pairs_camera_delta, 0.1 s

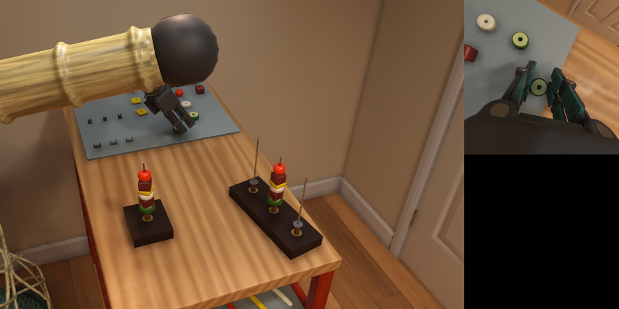R -146 -95 1396, 39 55 74, 55 51 -66, 31. Base. Camera 803, 5 -81 -59

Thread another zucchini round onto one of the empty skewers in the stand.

position x=+14 y=-19 z=-36 rotation rx=-0.1 ry=+0.0 rz=+0.1 grip=-4 | base forward=+0 left=+0 turn_left=+0.0
